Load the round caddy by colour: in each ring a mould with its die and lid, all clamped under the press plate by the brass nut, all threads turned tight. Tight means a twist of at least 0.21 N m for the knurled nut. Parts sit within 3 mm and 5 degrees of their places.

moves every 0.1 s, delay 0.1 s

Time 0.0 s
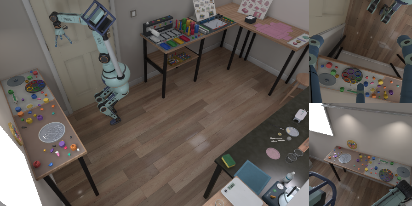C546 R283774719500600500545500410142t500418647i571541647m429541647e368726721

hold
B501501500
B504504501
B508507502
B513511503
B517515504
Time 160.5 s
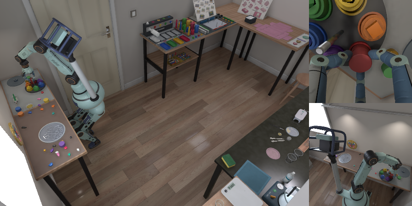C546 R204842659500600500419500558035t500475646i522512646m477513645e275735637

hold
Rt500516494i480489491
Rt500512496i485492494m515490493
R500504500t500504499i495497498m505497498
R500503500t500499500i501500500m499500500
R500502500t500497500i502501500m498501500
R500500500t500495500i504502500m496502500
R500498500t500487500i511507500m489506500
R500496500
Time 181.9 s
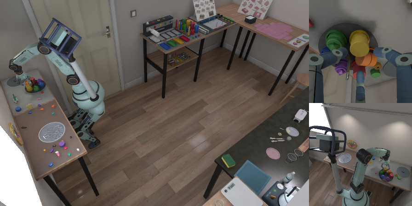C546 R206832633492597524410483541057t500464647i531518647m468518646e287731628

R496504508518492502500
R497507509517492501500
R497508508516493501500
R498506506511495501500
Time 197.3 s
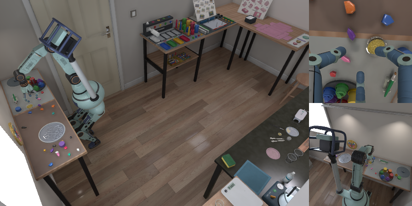C546 R240833581499600500401499483063t500461647i534520647m466519647e299728627

R536503457
R536503457500498499500
R537503457500497499500
R537503456499497499500
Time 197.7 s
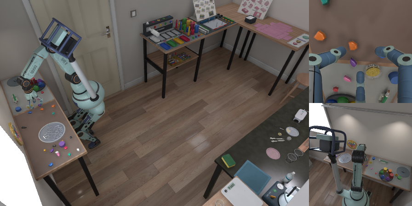C546 R256834562500600501402500480063t500461647i534520647m466519647e298728625

R537503457499497499500
R536503457499497500500
R536503457499497500500
R537503457499498499500
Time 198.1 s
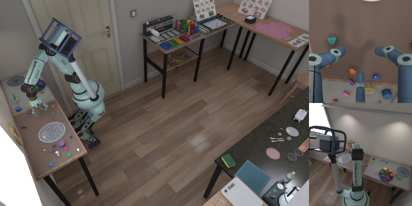C546 R271835544499600501403499475063t500461647i534520647m466519647e297730617

R538504457499498499500
R537504457499497499500
R537503457500497499500
R537503457500497499500
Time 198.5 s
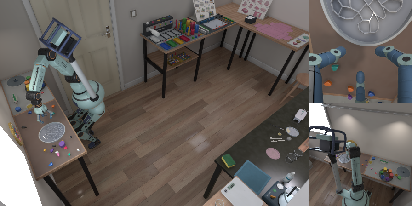C546 R288836525500600500404500471063t500461647i534520647m466519647e298735604

R536503457
R536503458499498500500
R536503458499497500500
R537504458499497499500
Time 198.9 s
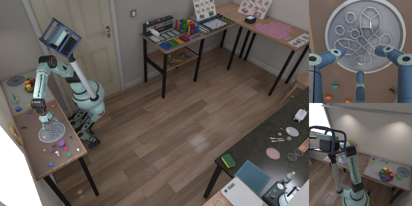C546 R304837507500600501405500468063t500461647i534520647m466519647e302742589

R537504458499497499500
R537503458499497500500
R536503460499498500500
R532505464499498500500
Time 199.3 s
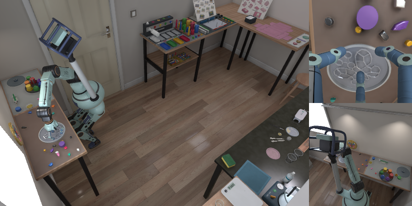C546 R319839488500600500407500464063t500461647i534520647m466519647e310754574

R526507470499498500500
R517509480
R509510489500499499500
R504508495
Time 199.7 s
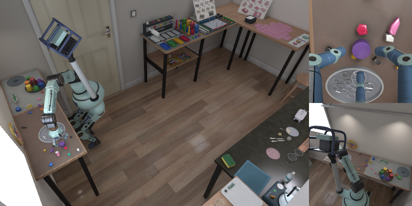C546 R329842477500600500408500462063t500461647i534520647m466519647e317767563

R501505498
hold
hold
hold
R499505500t500505500i495497500m504498500
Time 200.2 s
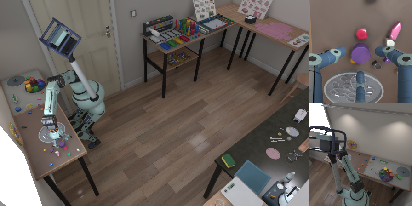C546 R330844476500600500408501461063t500461647i534520647m466519647e318769561

R499511500
R499515500t500505500m504498500
R500515500t500505500i495497500m504498500
R500510500t500505500i495497500m504498500
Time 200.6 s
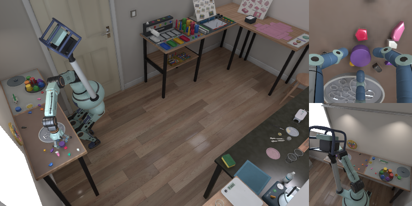C546 R330848476500600500408501461054t500465647i530517647m470518647e318770561

Rt500505500i495497500m504498500
R500501500t500505500i495497500m504498500
Rt500505500i495497500m504498500
R500500500t500505500i495497500m504497500
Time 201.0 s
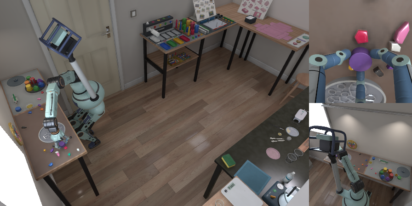C546 R330850476500600500408500461042t500471647i524514647m474515646e318771560

Rt500502499i497498499m502498499
Rt500505498i493496497m507496498
Rm507496497
R500498500i493496497
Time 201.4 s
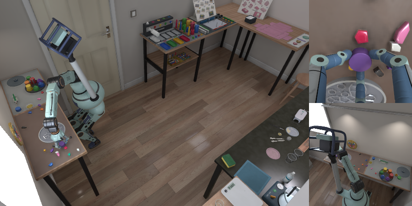C546 R330850476500600500408500461039t500473647i523513647m475514647e318770560

R499491500t500505498
R498482502m506497498
R494473511
R488469521500499500500
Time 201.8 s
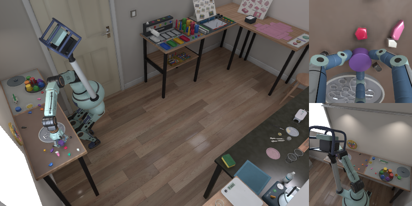C546 R329845477500600500408500461038t500473646i522513647m476514646e317769561

R481474532
R476483540
R473490544
R472495545500499500500
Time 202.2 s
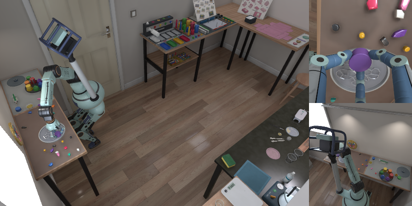C546 R320836492501600499408500461037t500474646i522513647m476514646e312754574

R472497546
R473498546
R473498545
R472498545
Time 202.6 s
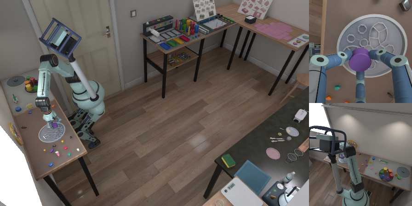C546 R309834512501600499408500460037t500474646i522513647m476514646e305740591

R472498546501499501500
R473498545
R473498545i494495497m507498498
R472498546
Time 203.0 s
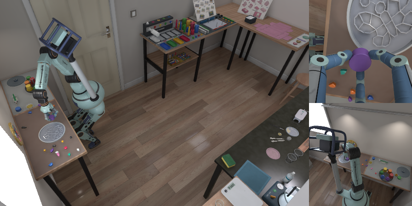C546 R297834532500600499409500459037t500474646i522513647m476514646e301733607

R472498546
R472498546501499500500
R473498545
R473498544
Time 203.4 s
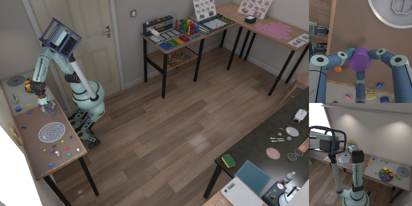C546 R285833552501600499409500458037t500474646i523512646m476514646e301728624

R472498545
R472498545
R472498546501499501500
R472498545
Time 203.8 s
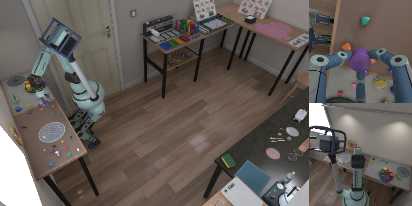C546 R273832572501600499409500458037t500474646i523512646m476514646e306726637

R472498545
R471498546
R471498546
R471498545502499500500
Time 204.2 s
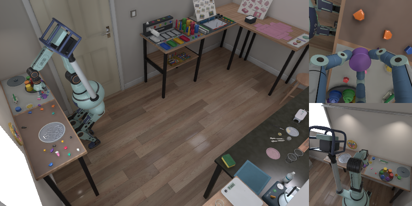C546 R261832592500600499410500457037t500474646i523512646m476514646e315725642

R471498546
R471498546i493497498m505497498
R471498547
R471498546
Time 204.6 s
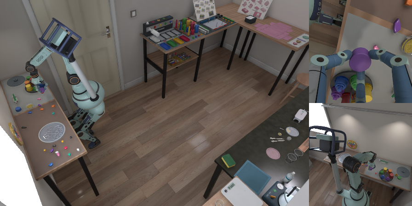C546 R249831612501600499410500457037t500474646i523513646m476514646e320725637

R471499546501499501500
R471499546
R470498547
R470498547
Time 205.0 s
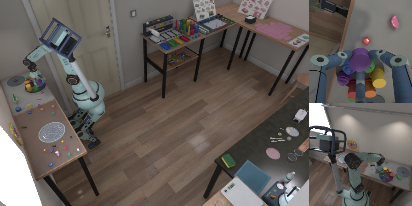C546 R237830631500600499410500456037t500474646i522513647m476514646e314725631

R471499546
R472499546501499500500
R474502541
R478506533
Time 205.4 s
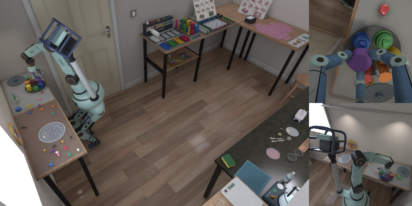C546 R226830651500600499411500455037t500474646i522513647m476514646e301727630

R486510521
R492511512
R496509505
R498505501
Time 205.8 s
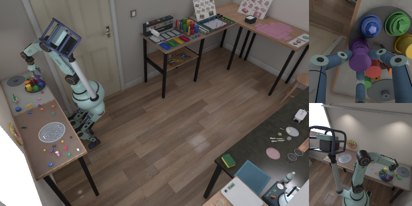C546 R220834659500600499411500455037t500474646i522513647m476514646e292729633

R500502500
hold
hold
hold
R499505500t500508497i489492494m512495495
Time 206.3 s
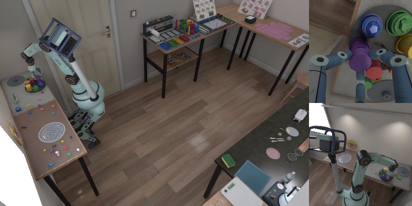C546 R220835659500600500411500455037t500474646i522513647m476514646e291729633

R499509500t500514495i482489491m518491492
R500510500t500515494i480488490m520491491
R500509500
R500508500m518491492
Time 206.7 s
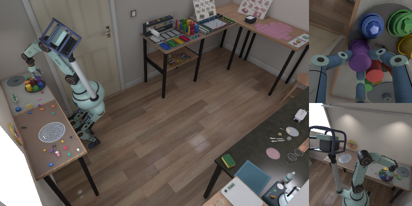C546 R220838659500600500411500455035t500475646i522512646m478513645e289729634

R500507500i480489490
R500507500
R500509500
R500509500
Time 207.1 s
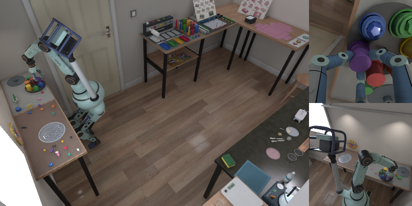C546 R220840659500600500411500455034t500476645i522512646m478513645e288730634

R500509500
hold
hold
R500504500t500512495i483490492m516491493
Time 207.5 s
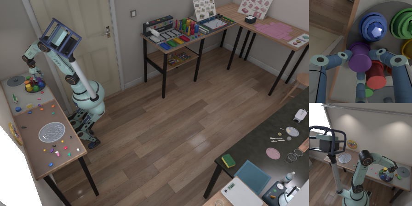C546 R220842659500600500411500455035t500475646i522512646m477514646e287730634

R500503500t500505498i493496497m507496497
R500501500t500500499i501500500m500499500
R500500500t500498500i502502500m498501500
R500499500t500496500i503502500m497502500
R500497500t500489500i511507500m490506500
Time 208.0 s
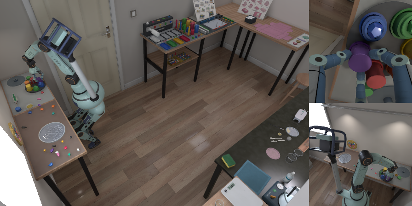C546 R220842659500600500411500455040t500472646i524513646m475515646e287730634

R500489500t500488501m489506501
R500480498t500492501m493503501
R499469493500501500500
R498462486500503500500i501501501
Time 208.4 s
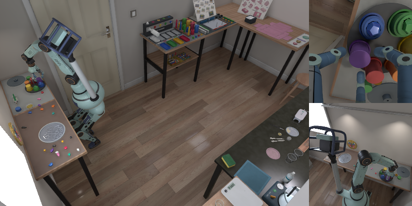C546 R220837659500600500411500455063t500460646i533519646m466520647e290729634

R496466472500507500500t500501500
R494475458499512500500
R492486450499514501500
R491497448499514501500
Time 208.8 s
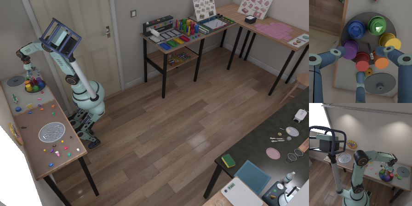C546 R218823647500600500406500465064t500461647i535520647m465520647e297728631

R491505446499514501500
R491510446498515501500
R492513447498515501500
R492514448498514500500
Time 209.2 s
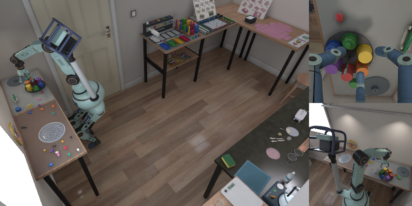C546 R215824625498600500401498486063t500461647i534520647m465520647e296728629

R492515447498514500500
R492516446498515501500
R492517447498515501500
R492517448498514500500
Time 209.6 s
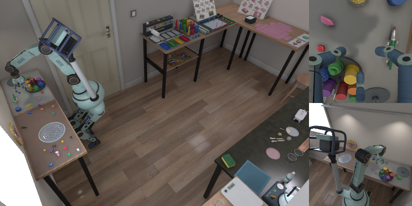C546 R211829602498600499400498508063t500461647i534520647m465520647e288731625

R491516447498514500500
R492516448499513500500
R493517454499509500500
R494517463
